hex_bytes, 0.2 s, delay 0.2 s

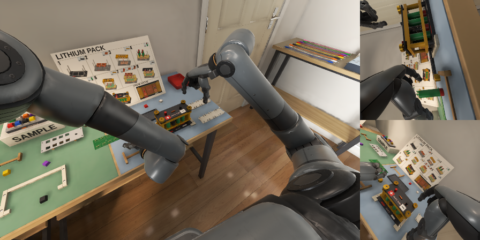R 59 337 454, -1 100 0, -73 -1 68, 52, tips 17 -1 123, 28 93 125, 6 44 75, -13 40 67. L -189 444 349, -86 40 32, -21 30 -93, 52, tips 16 1 123, 28 -92 125, 6 -44 74, -13 -40 66. Base. Camera 504, 0 73 69, 100 0 0

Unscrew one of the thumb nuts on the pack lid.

80080080080080080072F80080080080080080080080080080080080077D7D47B37FB81A7F973E800800800800800800800800800800800800800800800
